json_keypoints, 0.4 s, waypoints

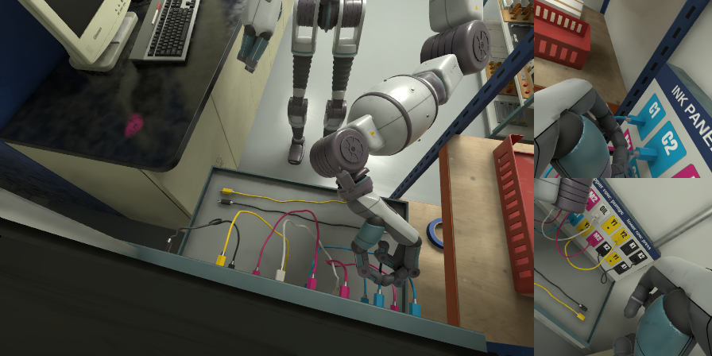R 517 -169 1137, 4 -31 -95, 99 -9 7, 16, tips 24 33 133, 25 84 136, 9 55 93. L 935 130 1003, 83 -7 -55, -3 -100 8, 0, tips 26 -48 134, 28 -65 136, 9 -56 79. Base. Camera 1015 -30 1539, -45 -14 -88, -15 99 -7
{"right": {"points": [512.4, -131.6, 1251.0, 499.3, -167.5, 1135.8, 535.3, -170.8, 1138.4], "thumb": [24.5, 32.5, 133.2], "index": [25.4, 83.8, 135.6], "middle": [8.9, 54.5, 92.8]}, "left": {"points": [834.8, 138.5, 1068.2, 934.7, 120.4, 1003.4, 935.2, 140.3, 1001.7], "thumb": [25.9, -48.3, 134.0], "index": [27.8, -64.7, 136.1], "middle": [8.9, -56.2, 78.6]}, "base": [0.0, 0.0, 0.000]}

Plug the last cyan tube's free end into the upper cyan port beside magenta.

{"right": {"points": [512.5, -131.7, 1250.8, 499.3, -167.6, 1135.6, 535.4, -170.9, 1138.2], "thumb": [24.6, 32.4, 133.2], "index": [25.0, 84.5, 135.1]}, "left": {"points": [847.3, 137.4, 1067.5, 947.1, 119.3, 1002.7, 947.6, 139.2, 1001.0], "thumb": [29.0, -75.0, 115.7], "index": [33.8, -39.7, 116.8], "middle": [8.9, -56.2, 78.5]}, "base": [-0.2, 0.0, 0.000]}
